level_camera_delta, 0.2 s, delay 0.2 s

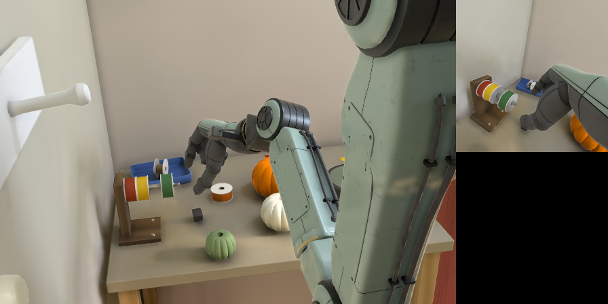R -91 495 922, -50 86 10, -28 -27 92, 37, tips 20 17 149, 19 95 150, 8 52 89, -13 49 79. Camera 613, -2 44 90, 100 5 0

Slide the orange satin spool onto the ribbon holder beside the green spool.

R505512519508496468501t500500500i500500500m500500500r500500500
